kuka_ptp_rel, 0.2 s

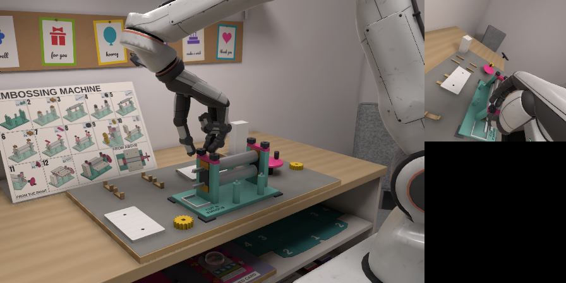R joints -26 18 94 -67 113 93, 542 97 157, -1 -2 -100, -17 -99 2, 28, tips 21 42 176, 33 91 178, 9 91 178, -14 57 94, -30 55 85. Torso joints 476. Base. Camera -160 634 415, 75 -61 -27, -63 -78 2

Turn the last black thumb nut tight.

PTP_REL {A1 -1.40, A2 -7.96, A3 10.18, A4 1.31, A5 -16.87, A6 -5.81}
GRIP(27.4)
